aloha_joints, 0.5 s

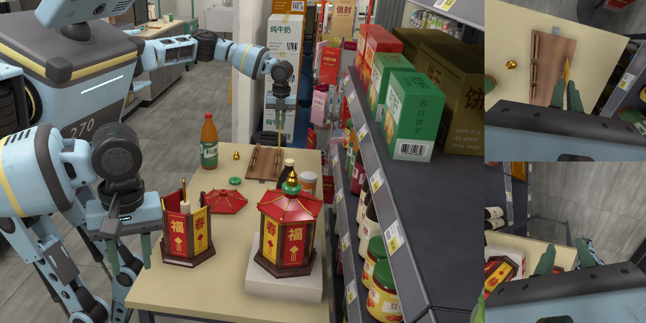R joints 106 68 -75 105 -90 99 90, 468 -393 241, 0 0 -100, -80 -60 0, 39. L joints 121 72 -113 75 96 -74 -78, 489 578 140, 2 0 -100, 99 17 2, 8. Torso joints 442. Base. Camera 810 -840 701, -28 85 -44, 95 32 2
[2.109, 1.250, -1.978, 1.315, 1.681, -1.298, -1.357, 0.07, 1.845, 1.182, -1.312, 1.824, -1.577, 1.723, 1.565, 0.36, 0.442, 0.000, 0.000, 0.000]

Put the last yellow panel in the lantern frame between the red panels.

[2.126, 1.258, -1.968, 1.326, 1.675, -1.323, -1.353, 0.00, 1.845, 1.183, -1.312, 1.825, -1.577, 1.723, 1.565, 0.36, 0.442, 0.000, 0.000, 0.000]
